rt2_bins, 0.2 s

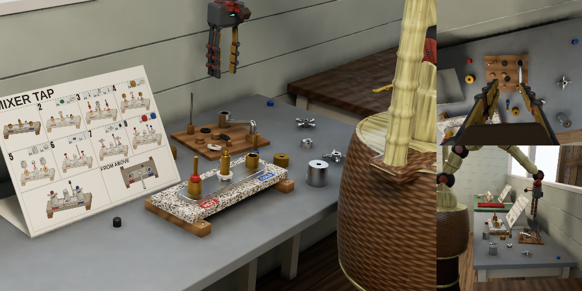R 679 59 211, -1 0 -100, 2 -100 0, 51. Base. Camera -808 1242 810, 72 -57 -40, -60 -80 4

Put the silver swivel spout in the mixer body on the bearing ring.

0 153 103 122 129 128 126 156 128 128 128
